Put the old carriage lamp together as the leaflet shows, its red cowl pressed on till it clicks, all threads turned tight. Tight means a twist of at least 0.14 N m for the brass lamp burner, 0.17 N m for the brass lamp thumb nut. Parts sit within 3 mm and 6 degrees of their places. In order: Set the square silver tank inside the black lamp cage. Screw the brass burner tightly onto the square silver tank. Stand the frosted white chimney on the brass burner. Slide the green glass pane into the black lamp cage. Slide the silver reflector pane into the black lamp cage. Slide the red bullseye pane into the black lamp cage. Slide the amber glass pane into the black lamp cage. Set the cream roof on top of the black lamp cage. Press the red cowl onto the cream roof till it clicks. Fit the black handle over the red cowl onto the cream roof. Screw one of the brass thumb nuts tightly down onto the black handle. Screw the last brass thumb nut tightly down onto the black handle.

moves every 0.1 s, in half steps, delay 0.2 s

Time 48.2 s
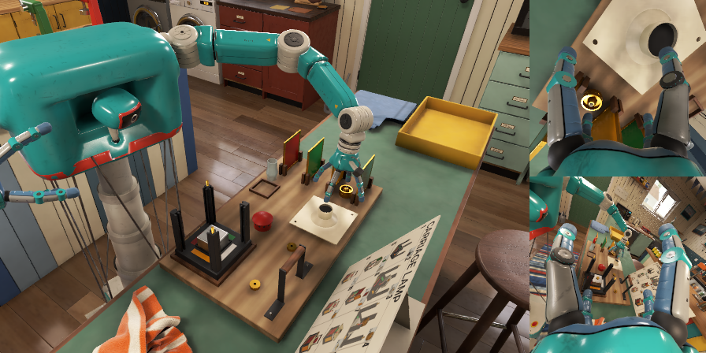C537 R411589376571507570566526430126t500427623i572500623m500572623r428500623e328634369 L555673467494600495441492420126t500573623i573500624m500428623r427500623e519593524

L500508502
hold
hold
L500502500
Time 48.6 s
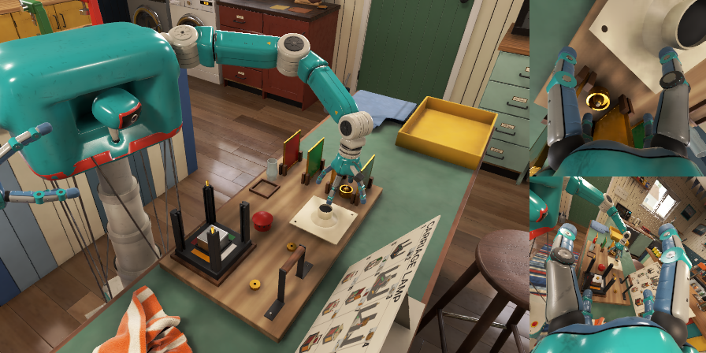C537 R411589376571507570566526430126t500427623i572500623m500572623r428500623e328634369 L556677469495600498441495420126t500573623i573500624m500428623r427500623e519595524

L500506500500502500500
L500510500498504498500
L500510500
L498512500
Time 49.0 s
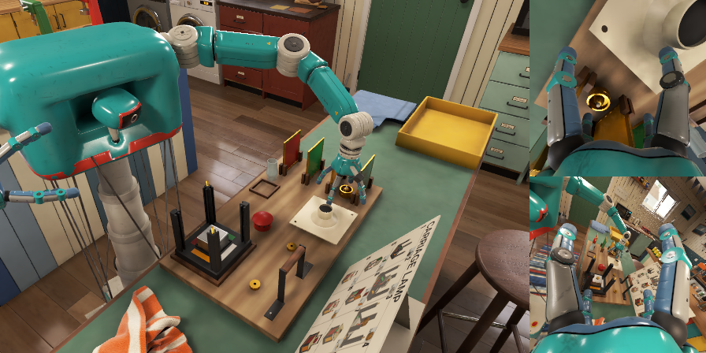C537 R411589376571507570566526430126t500427623i572500623m500572623r428500623e328634369 L557677469496600497439495421126t500573623i573500624m500428623r427500623e519595524

L498512500
L498510500
L498508500
L498506502
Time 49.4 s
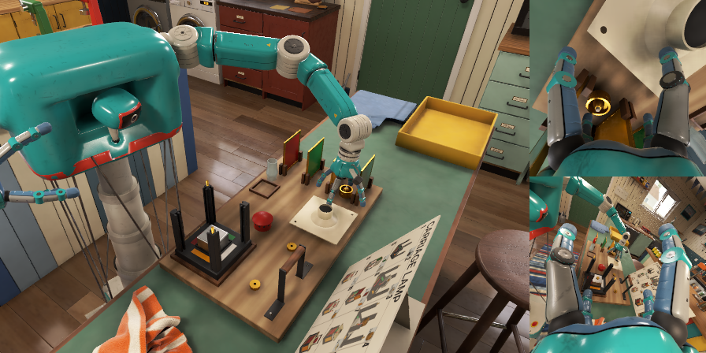C537 R411589376571507570566526430126t500427623i572500623m500572623r428500623e328634369 L557680468496600497439495421126t500573623i573500624m500428623r427500623e519597523

L500504502
hold
hold
hold
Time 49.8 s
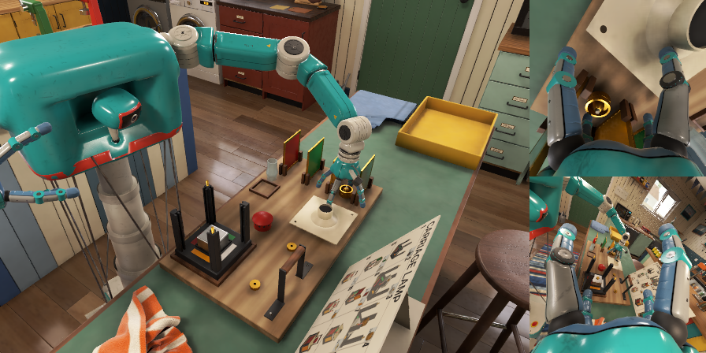C537 R411589376571507570566526430126t500427623i572500623m500572623r428500623e328634369 L557680469496600497439495421126t500573623i573500624m500428623r427500623e519597523

Lt500492500i491500500m500508500r509500500
Lt500488500i488500500m500512500r512500500
Lm500508500r512500500
Lt500491500i491500499m500494500r511500500
Lt500494499i490500499m500491499r511500499
Lt500494500i490500500r511500500
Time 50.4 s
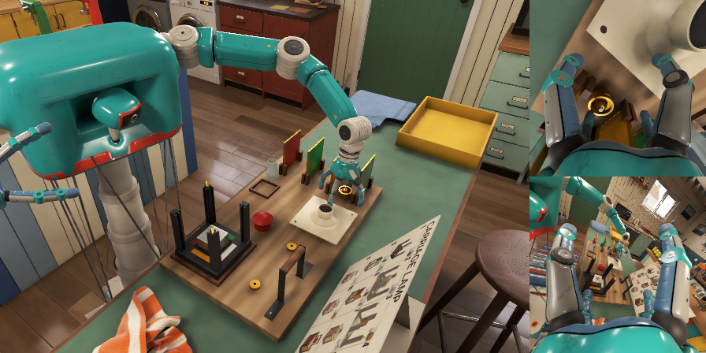C537 R411589376571507570566526430126t500427623i572500623m500572623r428500623e328634369 L557680469496600497439495421111t500561624i561500624m500437624r440500623e519597523

Lt500495500i489500500r512500500
Lt500494500i488500500m500499500r513500500
Lt500494500i489500500r512500500
Lt500494500i488500500r512500500
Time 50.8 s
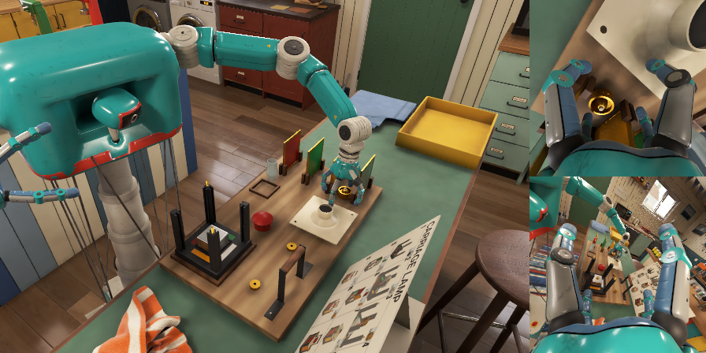C537 R411589376571507570566526430126t500427623i572500623m500572623r428500623e328634369 L557680469496600497439495421112t500554623i550500623m500428623r452500623e519597523

L498502500t500494500i488500500r512500500
Lt500495500i488500500r510500500
Lt500494500i494500500r505500500
Lt500494500i494500500r503500500
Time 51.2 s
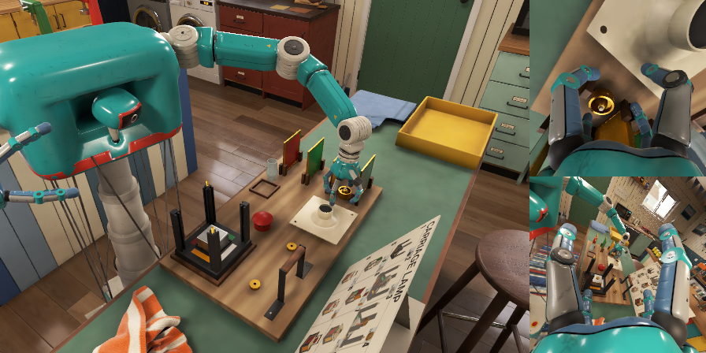C537 R411589376571507570566526430126t500427623i572500623m500572623r428500623e328634369 L557680468496600497439495421105t500547623i536500624m500428623r466500623e519597523

Lt500491500r502500500
Lt500488500
Lt500491500m500501500r501500500
Lt500497499i494500498m500509502r506500498
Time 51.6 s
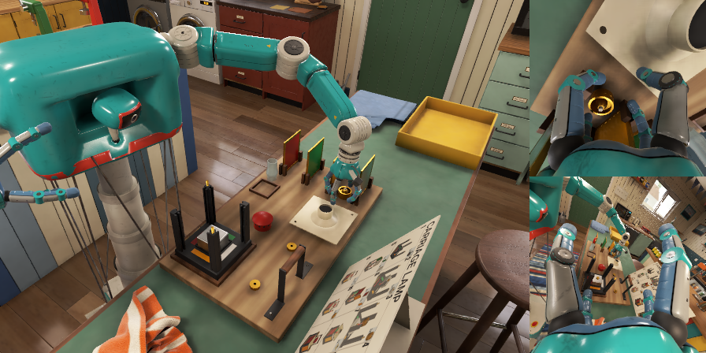C537 R411589376571507570566526430126t500427623i572500623m500572623r428500623e328634369 L557680468496600497439495421097t500538623i530500624m500428623r471500623e519597523

Lt500497500i500500499m500503500r501500500
Lt500497500i501500500m500510499r499500500
Lm500509499
Lm500510499
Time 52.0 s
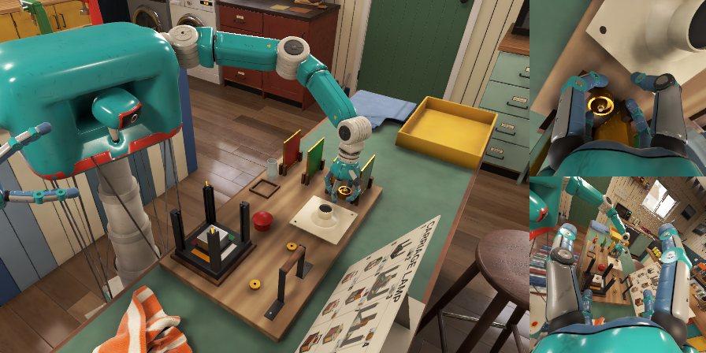C537 R411589376571507570566526430126t500427623i572500623m500572623r428500623e328634369 L557680468496600497439495421085t500531623i527500622m500433624r474500622e519597523

Lt500499500i499500500m500499500r501500500
Lt500495498i493500498m500503501r507500498
Lt500491497i488500496m500510502r512500496
Lt500491497i487500496m500514502r513500496
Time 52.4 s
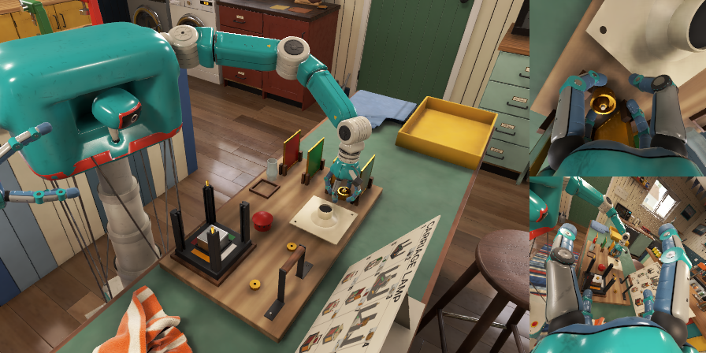C537 R411589376571507570566526430126t500427623i572500623m500572623r428500623e328634369 L557680468496600497439495421075t500529623i528500623m500440623r472500623e519597523

Lt500493498i489500497m500513501r511500497
Lt500495499i492500498m500509500r508500498
Lt500495499i494500499m500507499r506500499
Lt500510503i515500504m500508499r485500504
